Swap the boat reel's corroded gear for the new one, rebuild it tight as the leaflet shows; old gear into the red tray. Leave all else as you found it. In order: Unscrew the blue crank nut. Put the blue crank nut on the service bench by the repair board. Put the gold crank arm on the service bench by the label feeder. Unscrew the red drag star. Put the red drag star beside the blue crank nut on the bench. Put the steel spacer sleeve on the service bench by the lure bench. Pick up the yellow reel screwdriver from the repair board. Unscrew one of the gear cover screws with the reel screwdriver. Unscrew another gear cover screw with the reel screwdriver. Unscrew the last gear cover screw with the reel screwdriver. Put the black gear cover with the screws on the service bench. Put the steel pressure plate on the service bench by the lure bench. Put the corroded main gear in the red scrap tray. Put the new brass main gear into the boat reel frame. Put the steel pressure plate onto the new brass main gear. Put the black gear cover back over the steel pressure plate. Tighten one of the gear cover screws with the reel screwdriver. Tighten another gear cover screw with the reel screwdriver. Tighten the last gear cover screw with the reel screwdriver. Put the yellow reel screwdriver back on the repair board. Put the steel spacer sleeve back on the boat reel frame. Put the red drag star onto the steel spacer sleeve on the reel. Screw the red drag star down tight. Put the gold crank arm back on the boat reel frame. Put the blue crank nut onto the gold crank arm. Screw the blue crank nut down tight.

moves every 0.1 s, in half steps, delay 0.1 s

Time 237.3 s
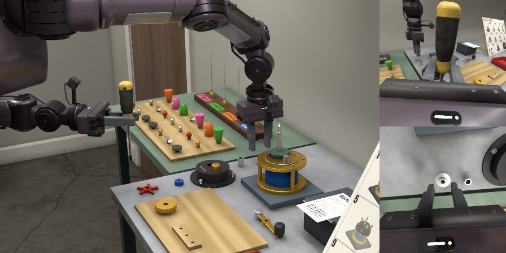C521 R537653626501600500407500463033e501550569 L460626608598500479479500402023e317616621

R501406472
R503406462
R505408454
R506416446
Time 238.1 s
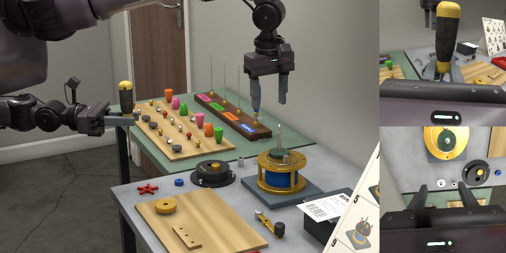C521 R541619603501600500407501463061e504533541 L460626608598500479479500402023e317616621

R513476413
R509482434
R504488460
R499494484
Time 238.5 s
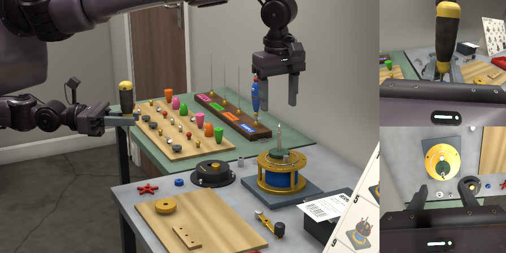C521 R543616588500600500407500463061e502533529 L460626607598500479479500402023e317616621

hold
hold
hold
R498506498
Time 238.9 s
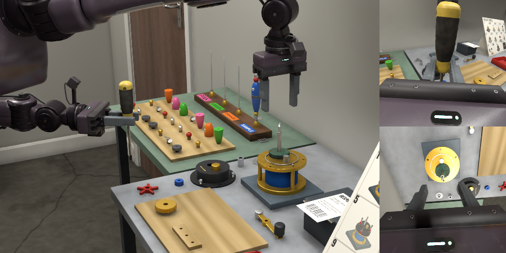C521 R543616588500600500407500463061e502533529 L460626608598500479479500402023e317616621

R498518498
R498536500
R498552502
R498558500
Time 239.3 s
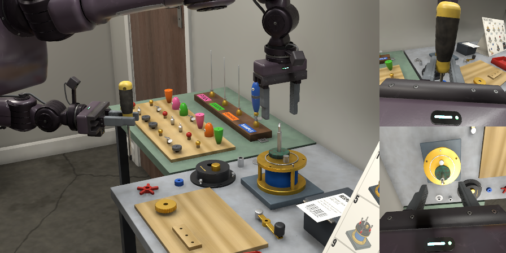C521 R544622587500600500407500463061e502535529 L460626608598500479479500402023e317616621

R496562499
R496562499502500500500e505514517
R496558499e504512519
R498550500e504516513
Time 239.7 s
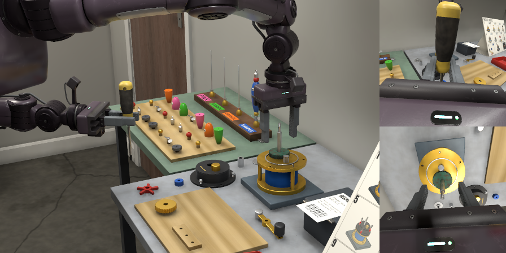C521 R544638587500600500407500463061e503539532 L460626608598500479479500402023e317616621

R496540499
R496524499
R498512500
hold
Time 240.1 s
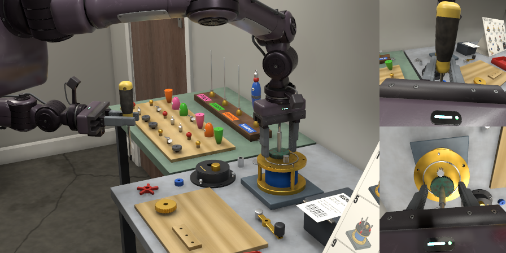C521 R544644587500600500407500463061e504542533 L460626608598500479479500402023e317616621

hold
R496498499500500500460
R496498499500500500460
R496498499500500500460
hold
R498496500500500500460
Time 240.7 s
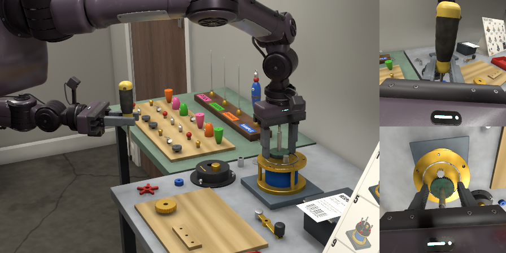C521 R543644587500600500407500463050e504542533 L460626608598500479479500402023e317616621

R496496499500500500460
R496496501500500498490
R496496501500500500490
R496496499500500500490
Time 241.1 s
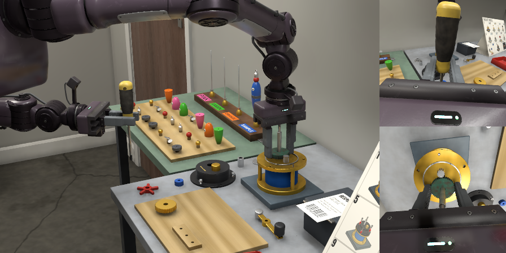C521 R544644587500600500407500463047e504542533 L460626608598500479479500402023e317616621

hold
hold
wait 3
R496480499e501486506 Le506488501
R496460499
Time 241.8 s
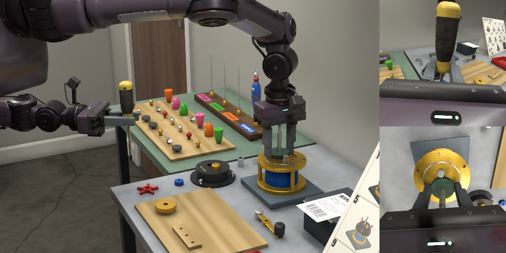C521 R544644587500600500407500463047e504541533 L460626608598500479479500402023e317615621

R496440499
R496428499
R496422499
R496426499
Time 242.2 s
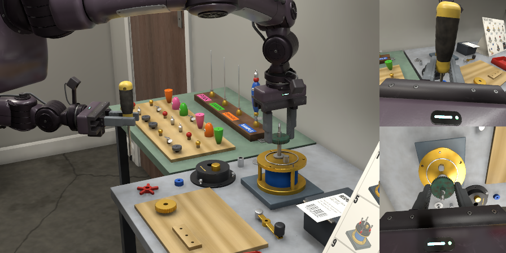C521 R544633587500600501407500463047e503537531 L460626608598500479479500402023e317615621

R498444500
R498464500
R500470490
R503468474
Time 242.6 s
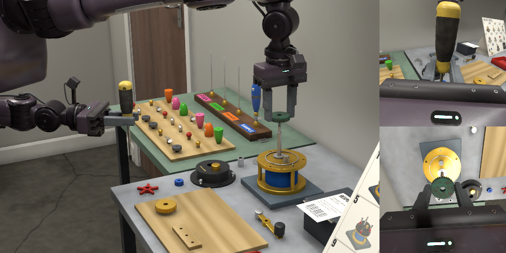C521 R544620587500600500407500463047e502534528 L460626608598500479479500402023e317615621

R506482446500502500500
R509500422500504500500
R511514409500506500500
R513520403498506500500
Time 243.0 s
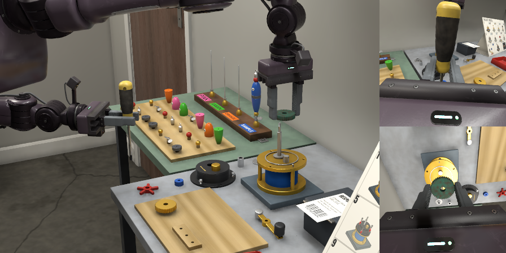C521 R545618577500600501406500465047e500535520 L460626608598500479479500402023e317615621

R513522403498506500500
R512522405
R512524405500504500500
R512526405500506500500
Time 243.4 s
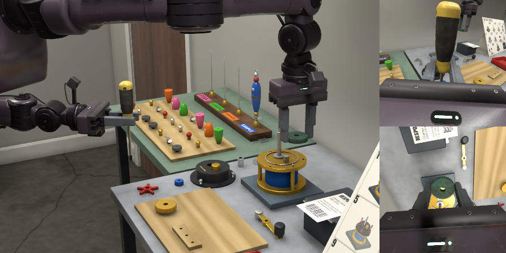C521 R549623555500600500405500468047e495541508 L460626608598500479479500402023e317615621

R508526406500506498500
R497526410500506498500
R473526415500506500500
R454526424e453522446
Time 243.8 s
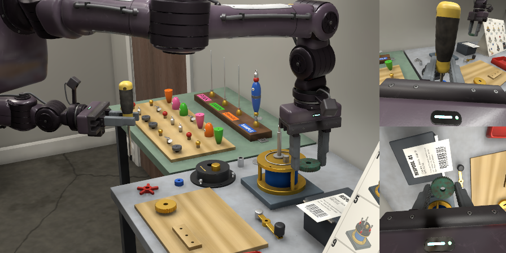C521 R550631532500600501404500473047e486548495 L460626608598500479479500402023e317615621

R441524427498504500500e442510442
R432524428498506500500e439498446
R430526430500506500500e436486449
R430526431502506500500e437472455
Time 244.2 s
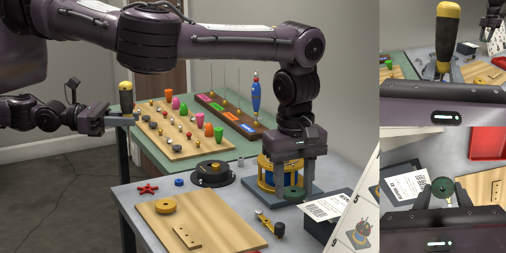C521 R537637516500600500403500477047e472548483 L460626608598500479479500402023e317615621

R430526430500504500500e438468464
R432524432500504500500e439478468
R433524434500506500500e438490472
R437522437e441494477
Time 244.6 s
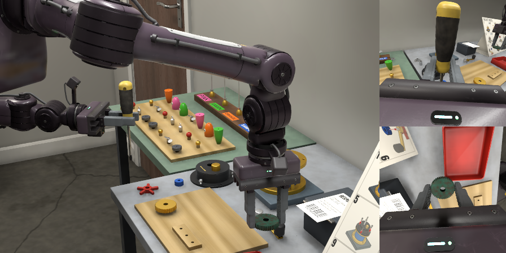C521 R524642503500600500402500480047e462544477 L460626608598500479479500402023e317615621

R452516452500502500500
R469510470500502500500
R484504487
hold
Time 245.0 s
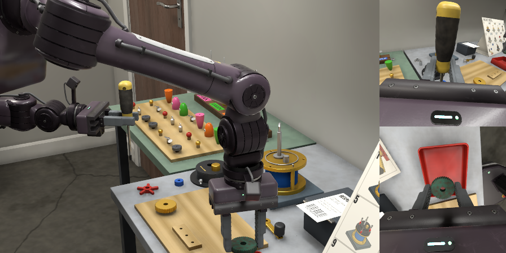C521 R514647492500600500402500482047e452542473 L460626607598500479479500402023e317615621

hold
hold
R496504497
R495516495
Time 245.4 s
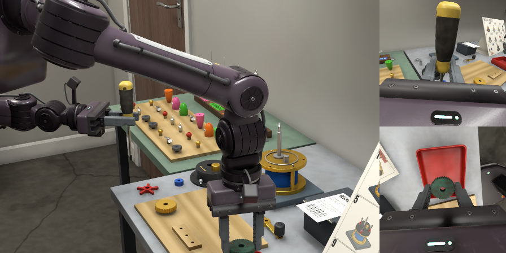C521 R514647492500600500402500482047e451542473 L460626608598500479479500402023e317615621

R495532495
R496544497
R498550500
R498550500e521520506
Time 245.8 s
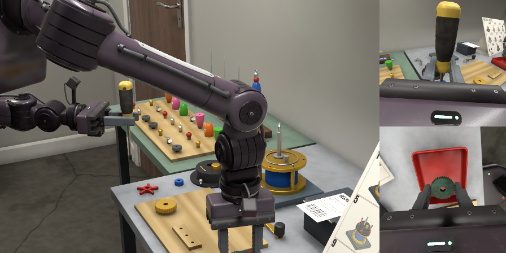C521 R513654491500600500402500482047e454543474 L460626608598500479479500402023e317615621

R498542500
R498530500
R496518499
R496508499500502500513
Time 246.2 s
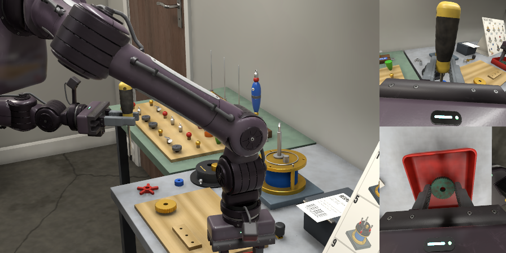C521 R513664490500600500402500482047e458547475 L460626608598500479479500402023e317615621

R498502502
hold
hold
hold
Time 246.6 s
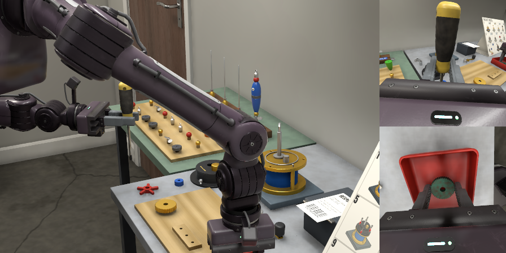C521 R513665490500600500401500483047e459547476 L460626608598500479479500402023e317615621

hold
hold
hold
R496486499
R498474500
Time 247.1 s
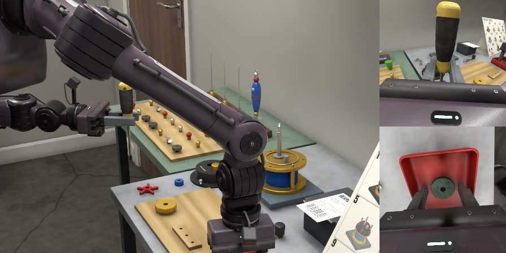C521 R513664491500600500401500483060e458547476 L460626608598500479479500402023e317615621

R498464500
R496458499
R496464501500498500500
R495474507500494500500
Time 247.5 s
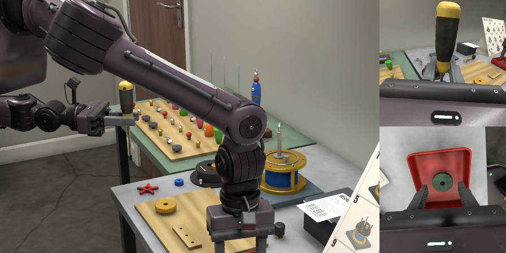C521 R513657490500600500401500483060e456545474 L460626608598500479479500402023e317615621

R485476528500480500500e489494496
R474476550500464500503e487494495
R462482572500448500500
R453488587500438500500
